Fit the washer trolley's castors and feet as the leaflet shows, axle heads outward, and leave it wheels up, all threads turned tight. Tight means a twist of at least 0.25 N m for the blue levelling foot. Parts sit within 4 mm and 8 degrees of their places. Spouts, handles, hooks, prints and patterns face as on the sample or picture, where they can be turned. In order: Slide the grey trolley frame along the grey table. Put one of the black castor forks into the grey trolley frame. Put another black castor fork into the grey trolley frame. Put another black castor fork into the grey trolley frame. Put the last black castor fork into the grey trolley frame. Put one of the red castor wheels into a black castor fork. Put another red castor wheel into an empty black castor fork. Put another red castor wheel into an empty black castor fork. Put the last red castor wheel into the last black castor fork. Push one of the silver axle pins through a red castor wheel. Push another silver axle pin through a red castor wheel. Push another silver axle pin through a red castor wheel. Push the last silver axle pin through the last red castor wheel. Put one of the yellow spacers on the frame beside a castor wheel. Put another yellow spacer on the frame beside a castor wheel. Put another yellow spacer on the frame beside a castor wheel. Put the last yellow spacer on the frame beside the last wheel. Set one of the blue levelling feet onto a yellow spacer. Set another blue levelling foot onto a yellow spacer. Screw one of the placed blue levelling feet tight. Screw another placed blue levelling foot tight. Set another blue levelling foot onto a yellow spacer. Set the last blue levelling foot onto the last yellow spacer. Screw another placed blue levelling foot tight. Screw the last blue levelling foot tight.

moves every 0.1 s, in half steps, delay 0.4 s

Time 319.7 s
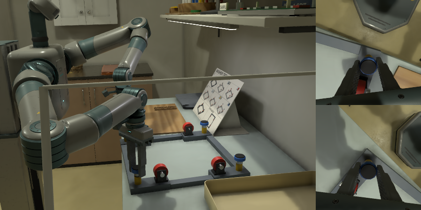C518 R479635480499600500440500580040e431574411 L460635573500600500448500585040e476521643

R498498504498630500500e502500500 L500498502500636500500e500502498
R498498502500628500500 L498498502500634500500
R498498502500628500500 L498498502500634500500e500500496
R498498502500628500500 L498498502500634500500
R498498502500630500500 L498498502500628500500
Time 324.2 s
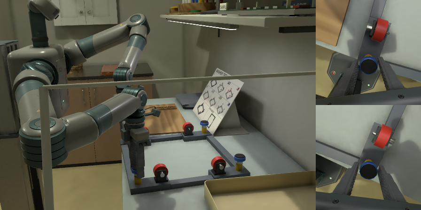C518 R479635481500600500544500410049e431572411 L460635574500600500560500420049e474517641

R500498502498546500460 L498500502500546500460
R498498502498590500460 L498500502500592500460e504510502
R498498502500626500460 L498500500500628500460
R498498502500634498500 L496500502500636500490e504510502
R498498502498636498500e502500500 L496500502500636500490
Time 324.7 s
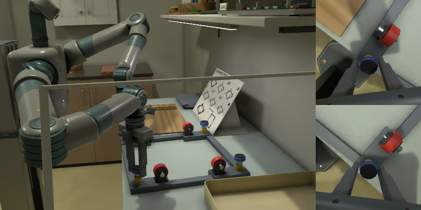C518 R479635481500600500568501427049e431572411 L460635574500600500581500441049e474516640

R498498502498636500500 L496500502500638500490
R498498502498636500500 L496500502500638500500e504510504
R498498502498636500500 L496500502500638500500
R498498502498636500500 L496500504500638500500e503508506
R498498502500636500500 L496500504500638502500
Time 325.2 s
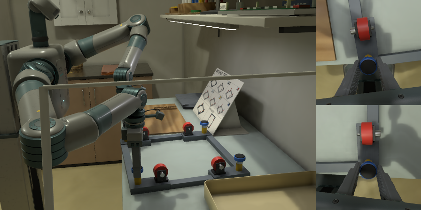C518 R479635480500600500493500400040e431572411 L460635574500600500511500401040e475518641

R498498502500636500500 L496500504500638502500e502506502
R498498502500636500500 L498500504500636500500
R498498502500636500500 L498500504500636500500
R498498502500638500500 L498500504500636502500e504510504
R498498504500638500500 L498500504500638502500
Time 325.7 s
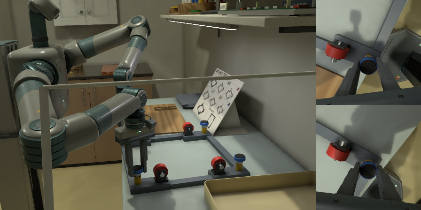C518 R479635480500600500411500454040e431573411 L460635573500600500420500440040e475519642

R498498504500636500500 L498500504500638500500e502506502
R498498504500636500500e502502500 L498500504500638500500
R498498504500636500500 L498500504500638500500
R498498502500636500500 L498500504500638500500
R498498502500636500500 L498500504502638500500e502506500
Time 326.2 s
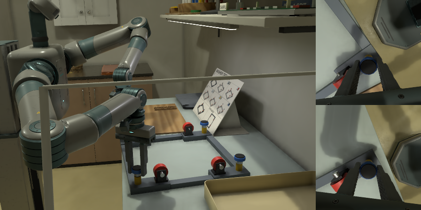C518 R479635480500600500415500552040e431574411 L460635573500600500407500537040e476521642

R498498502500636500500 L500500502502636500500
R498498502500636500500 L500500502500636500500e500502498
R498498502500636500500 L500500502500636500500
R498498504500636500500 L500500502500638500500
R498498504500636500500e500500500 L498500502500638500500e502506500
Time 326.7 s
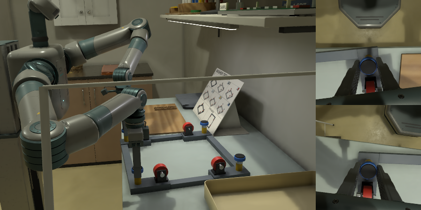C518 R479635480500600500500500600040e431574411 L460635574500600500485500599040e476522644

R498498504500636500500 L498500502500638500500
R498498502500636500500 L498500502500638500500e500500496
R498498502500630500500 L498500502500630500500
R498498502500592500500 L498500502500592500500
L498500502500548500500
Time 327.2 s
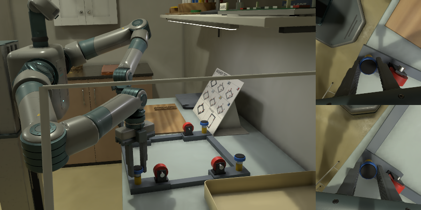C518 R479635480500600500585500552040e431575412 L460635574500600500577500564040e476523644

hold
hold
hold
R498498502500454500510 L498500502500454500510
R498498502500410500509 L498500502500408500509e500498498
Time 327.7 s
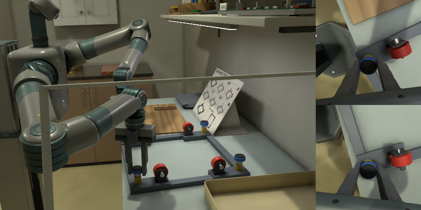C518 R479635480500600500597500475040e431575412 L460635574500600500599500488040e476523644

R498498502500374500500 L498500502500374500500
R498498502500366500500 L498498500500366500500
R498498502500364498500 L498498500500364500500e499496494
R498498502500364498500 L498498502500364500500
R498498502500364500500e502492498 L498498502500364498500
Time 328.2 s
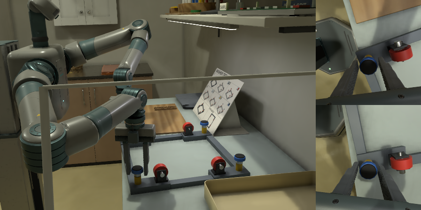C518 R479635481500600500600500496049e431575412 L460635574500600500600500509049e476524644

R498498502500362500500 L498498502500362500500
R500496502500362500500 L498498502500362500500e500498496
R498498502500362500500 L498498502500362500500
R498498502500364500500 L498498502500364500500e499496494
R498498502500364500500 L498500502500364500500
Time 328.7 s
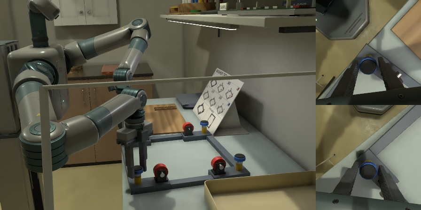C518 R479635480500600500556500583049e431575411 L460635574500600500545500589049e476522644

R498498502500364500500 L498500502500364500500e498496498
R498496502500364500500 L498498502500364500500
R498498502500364500500 L498498502500364500500
R498498502500364500500 L498498502500364500500e499496494
R498498502500364500500 L498498502500362500500
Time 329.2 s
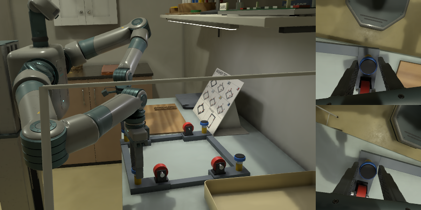C518 R479635481500600500458500591049e431574411 L460635574500600500446500584049e476522643

R498498502500364500500 L498498502500362498500
R498498500500364500500 L498498502500364498500e499496494
R498498500500362500500 L498500502500364500500
R500496500500362500500 L498498502500364500500e498494496
R500496502500362500500 L496500502500362500500
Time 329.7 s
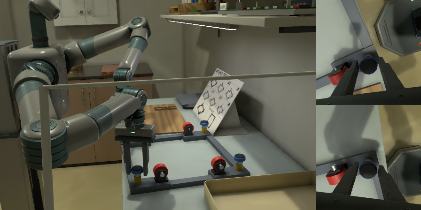C518 R479635481500600500401500511049e431573411 L460635574499600500400499497049e476520642

R500498502500364500500 L498498502500364500500e497492492
R498498502500364500500 L498500502500364500500
R498498502500364500500e502496500 L498498502500364500500
R498498502498364500500 L498498502500364500500
R498498502498364500500 L498498502500364498500e499494492
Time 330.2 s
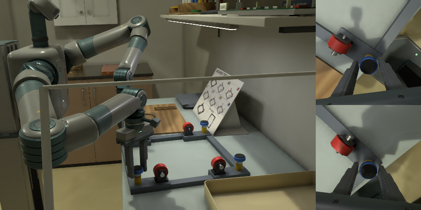C518 R479635480500600500440500420049e431573411 L460635574500600500451500413049e475519642

R498498502500370500500 L498498502500370500500
R498498502500408500500 L498498502500408500500
L498498500500452500500
hold
hold
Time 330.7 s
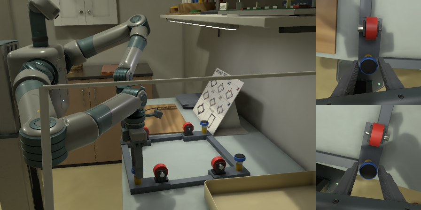C518 R479635481500600500527500404049e431572411 L460635574499600499540500408049e475518641

R498498502500500500500
hold
hold
R498496502500546500460 L498500502500546500460e500500498
R498498502500592500460 L498500502500592500460
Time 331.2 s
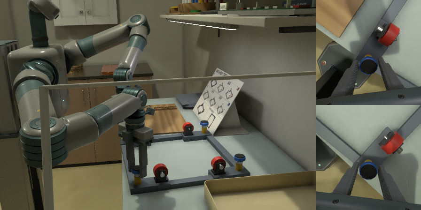C518 R479635481500600500570500429049e431572411 L460635574500600500580500439049e475517641

R498498502500628500490e502498500 L498498502500626500460
R498498502500636500490 L498498502500634500500
R498498502500636500490 L498498502500636500500e502508502
R496498502500636500500 L498498502500636500500
R496498502500636500500 L498498502500636500500e502506502
R496498502500638500500 L498498502500636500500
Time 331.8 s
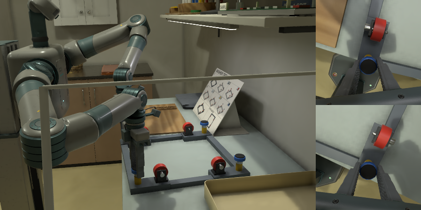C518 R479635481500600500535500406040e431572411 L460635574500600500548500412040e475518641

R498498504500638500500 L498498502500636500500e502504498
R498498504500638500500 L498498502500636500500
R498498504500638500500 L498500502500638500500
R498498504500638500500 L498498502500638500500e503508506
R498498504500638500500 L498498502500636500500
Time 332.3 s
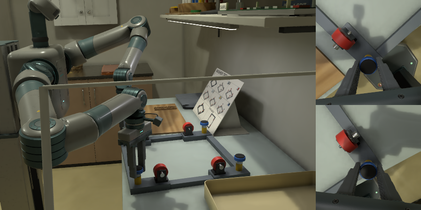C518 R479635480500600500447500416040e431572411 L460635574500600500459500409040e475519642

R498498504500638500500 L498498502500636500500e502504502
R498498504500638500500 L498498502500636500500
R498498504500636500500 L498498502500636500500e500502498
R500498504500636500500 L498498502500636500500
R500498504500636500500e504500502 L498500502500636500500e500504500
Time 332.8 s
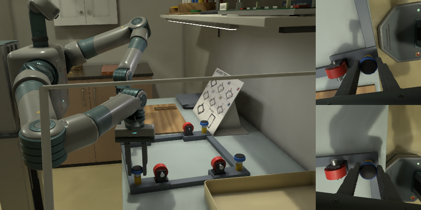C518 R479635480500600500401500514040e431573411 L460635574500600500400500498040e476521642

R500498504500638500500 L498500502500638500500
R500498504500638500500 L498500502500638500500e502504502
R500498502500638500500 L498500502500636500500
R500498502500638500500 L498500502500636500500
R500498502500638500500 L498500502500636500500e502506502
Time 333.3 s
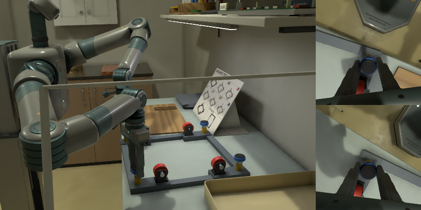C518 R479635480500600500460500592040e431574411 L460635574501600500446500584040e476522643

R500498502500638500500 L498500502500636500500
R500498502500638500500 L498500502500636500500
R500498502500638500500 L498500502500636500500e500504500
R500498502500638500500 L498500502500636500500
R498498502500630500500 L498498502500630500500
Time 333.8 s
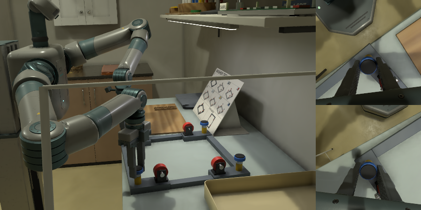C518 R479635481500600500559500581040e431574411 L460635574501600500544500590040e476523644

R498498502500592500500 L498498502500592500500
hold
hold
hold
hold
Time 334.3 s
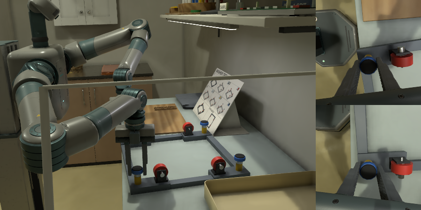C518 R479635481500600500600500491040e431576412 L460635574500600499600500510040e476523644

R498498502500454500510 L498498502500454500510e499494492
R498498502500408500509 L498498502500408500509
R498496500500374500500 L498498502500374500500
R498496500500366500500e502492500 L498500502500366500500e500500496
R498498502500364500500 L498500502500364500500
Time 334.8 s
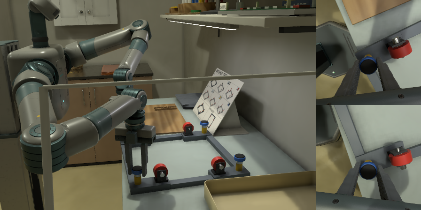C518 R479635481500600500596500471040e431576412 L460635574500600499599500489040e476524645

R498498502500364498500 L498498502500364500500e499496494
R498498502500364498500 L498498502500364500500
R498496502500364498500 L498498502500364500500e498496496
R498498502500362500500 L498498502500362500500
R498498502500362500500 L498500502500362500500e500496496
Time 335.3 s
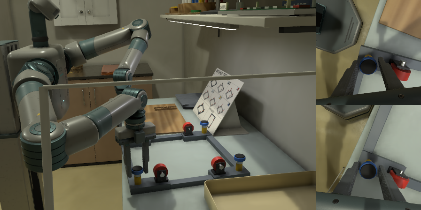C518 R479635480499600500586500551049e431575411 L460635574500600500575500566049e476523644

R498498502500364500500 L498500502500364500500
R498498502500364500500 L498500502500364500500
R498498502500364500500 L498498502500364500500e500500500
R500498502500364500500 L498498502500364500500
R500498502500364500500 L498498502500364500500e498492496
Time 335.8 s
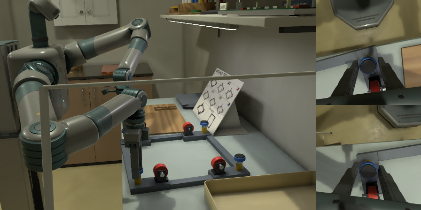C518 R479635481500600500511500599049e431574411 L460635574500600500493500600049e476522643

R498498502500364500500 L498498502500364498500
R498496502500362500500 L498498502500362498500
R498496502500362500500e502492498 L498498502500362498500e498496496
R498498502500364500500 L498498502500364500500
R498498502500364500500 L498498502500364500500e498494498
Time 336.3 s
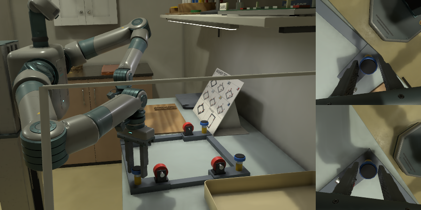C518 R479635481500600500415500552049e431574411 L460635574500600500407499536049e476522643

R498498500500364500500 L498498502500364500500
R498498500500362500500 L498500502500362498500e499492494
R498498500500364500500 L498500502500364498500
R498498502500364500500 L496498500500364500500
R498498502500364500500 L496498500500364500500e500496500
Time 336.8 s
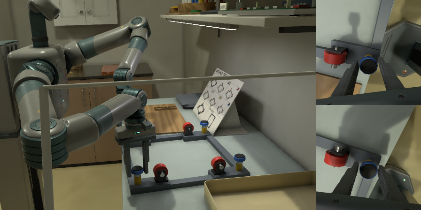C518 R479635481500600500411500454049e431573411 L460635574499600500421500439049e476520642

R498498502500364500500 L498498502500362500500
R498498502500364500500 L498500502500364500500e499492494
R498496502500370500500 L498500502500370500500
R498496502500408500500 L498498502500410500500
L498498502500452498500
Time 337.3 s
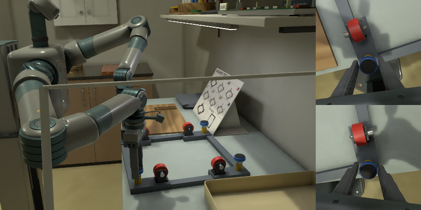C518 R479635480500600500494500400049e431572411 L460635574499600500512500401049e475519642

hold
hold
hold
R498498502500544498460 L500498502500544500460
R498498502500590500460 L500498502500588500460e502508504
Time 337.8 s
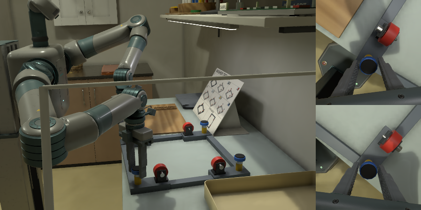C518 R479635481500600500566500425049e431572411 L460635574500600500579500438049e475518641

R498498502500626500460 L498500502500622500460e502506502
R498498502498634500500 L498500502500630500500
R498498502498636500500 L496500502500630500500
R498498502500636500500e504500502 L498498502500630500460e502508504
R498498502498636500500 L498498502500630500500
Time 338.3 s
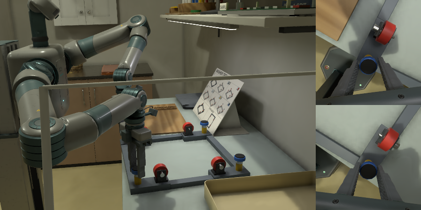C518 R479635481500600500551500414040e431572411 L460635574500600500566500425049e475518641

R498498502498636500500 L498498502500630500500e502504500
R498498502500636500500 L498498502500630500500
R498498502500636500500 L498498502500630500500e502504500
R498498502500636500500 L498498502500630500500
R498498502500636500500 L498498502500630500500e500504498
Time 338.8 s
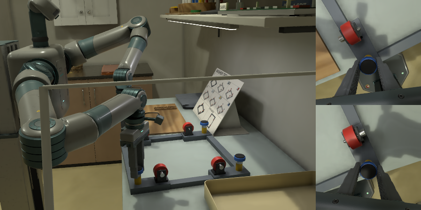C518 R479635480500600500454500411040e431572411 L460636574500600500475500403040e475520642

R498498504500636500500 L498498502500630500500
R498498504500636500500 L498498502500632500500
R498498504500636500500 L498498502500632500500e502506502
R498498504500636500500 L498498502500632500500
R498498504500636500500 L498498502500630500500e500502500
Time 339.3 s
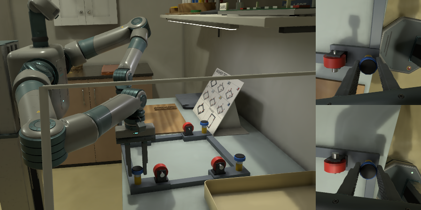C518 R479635480500600500400500493040e431573411 L460636574500600500406500466040e476521642

R498498504500636500500e502502500 L498498502500630500500
R498498502500636500500 L498498502500630500500
R498498502500636500500 L498498502500630500500e502504500
R500498502500636500500 L498498502500630500500
R500498502500636500500 L498498502500630500500
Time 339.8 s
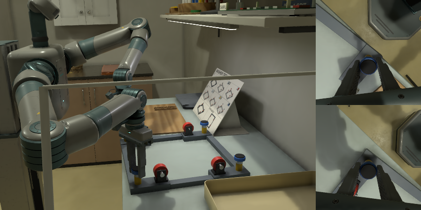C518 R479635480500600500442500581040e431574411 L460636574500600500420500560040e476522643

R500498502500636500500 L498498502500630500500e500504502
R500498502500636500500 L498498502500630500500
R500498502500636500500 L498498502500630500500e500500500
R498498502500628500500 L498498502500630500500
R498498502500592500500 L498498502500632500500e502504502
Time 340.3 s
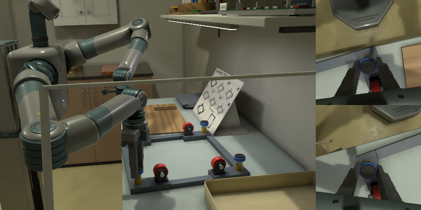C518 R479635480500600500530500596040e431574411 L460636574500600500495500600040e476523643

L498498502500624500500
L498498502500588500500
hold
L498498502500514500500
hold
